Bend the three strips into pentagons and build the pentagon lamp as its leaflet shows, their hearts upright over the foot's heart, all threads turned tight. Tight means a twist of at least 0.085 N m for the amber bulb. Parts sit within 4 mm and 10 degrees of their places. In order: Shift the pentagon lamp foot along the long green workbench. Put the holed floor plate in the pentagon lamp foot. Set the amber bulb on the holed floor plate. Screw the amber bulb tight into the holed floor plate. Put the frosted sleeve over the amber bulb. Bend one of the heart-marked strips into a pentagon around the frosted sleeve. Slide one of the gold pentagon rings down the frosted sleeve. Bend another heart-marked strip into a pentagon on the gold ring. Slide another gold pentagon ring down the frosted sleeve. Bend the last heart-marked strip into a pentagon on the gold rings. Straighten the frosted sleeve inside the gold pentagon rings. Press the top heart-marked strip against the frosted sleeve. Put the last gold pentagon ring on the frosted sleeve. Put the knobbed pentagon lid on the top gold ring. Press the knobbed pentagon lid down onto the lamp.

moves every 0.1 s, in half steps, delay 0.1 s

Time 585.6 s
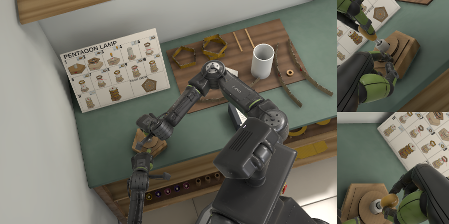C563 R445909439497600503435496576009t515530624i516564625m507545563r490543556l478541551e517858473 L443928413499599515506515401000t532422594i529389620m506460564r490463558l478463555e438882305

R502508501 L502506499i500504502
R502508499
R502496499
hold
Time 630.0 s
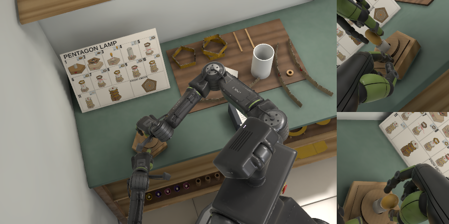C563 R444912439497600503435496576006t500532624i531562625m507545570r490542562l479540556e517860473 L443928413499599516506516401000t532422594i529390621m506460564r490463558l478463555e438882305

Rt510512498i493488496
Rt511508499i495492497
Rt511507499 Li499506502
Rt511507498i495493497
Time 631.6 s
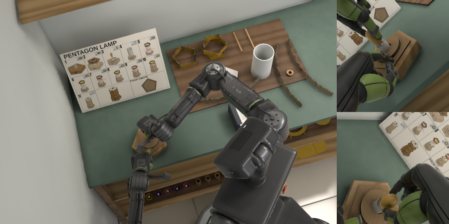C563 R445912439497600503435496576015t516527623i515568625m507545570r490542562l479540556e517860473 L442928413499599516506516401000t532422594i529391621m506460564r490463558l478463555e438882305

hold
Ri501500500 Li500506503
Ri500499500m500500501
Rt499500501i500499501m499499504r500500502l500500502 Li500505502
Rm499500502
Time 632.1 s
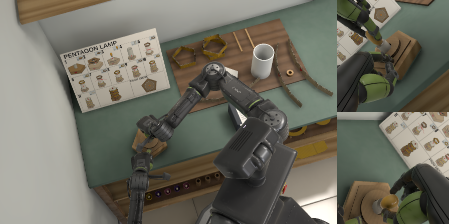C563 R445912439497600503435496576016t516525624i515569625m507545571r490542562l479540556e517860473 L443928413499599516506516401000t532422594i529390622m506460564r490463558l478463555e438882305

Rm499499503r500499504l500499503 Li500504502
R500498500497500497500t500499500i500501500r500500502l500500502 Li500505502
R500496500495500496500t500506500i500493500r500499502l500499502
R502496501497500497500t500503500i500495500m500500501 Li499507502
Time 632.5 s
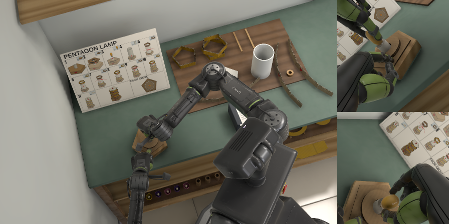C563 R444912439499600500435499576012t515527624i515567626m506543573r490541566l479539559e517860473 L443928413499599516506516401000t532422594i529390622m506460564r490463558l478463555e438882305

R501498502t501507499i501492498m500500499r500499499l500500499 Li499506502
Rt500502500i500497499m500500501r500499500l501500500 Li499505501
Rt500506499i500493499m501500500r500500499l500500499 Li499504501
Rt500511497i501488497m500500497r500500497l500500498 Li499505501
Rt501516495i502483495l500500497
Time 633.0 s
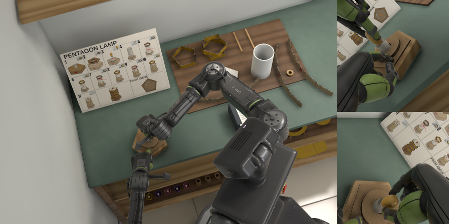C563 R444912439500600500435500576009t515529625i515563626m506543574r490540565l479539559e517859473 L443928413499599516506516401000t532422594i529390621m506460564r490463558l478463555e438882305

Ri503484495m500500497r500500497
Rt502516495i503484495m500500497r500500497l501501498
Rm500500497l501501498 L503508497i499506503
R502498501500502500500m500500497r500500497l501501498 Li499507503
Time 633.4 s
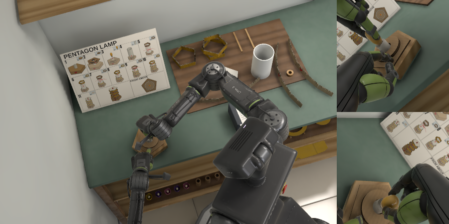C563 R444912439500600500435499576008t515530624i516562626m506544569r490540561l479540555e517859473 L443928413499599516506516401000t532422594i529389621m506460564r490463558l478463555e438882305

R502498501500512500500m500500497r500500497l500500498 Li499507503
R502498499500522500500
R501498498500528500500m500500497r500501498l500500498
R501498498498532499500
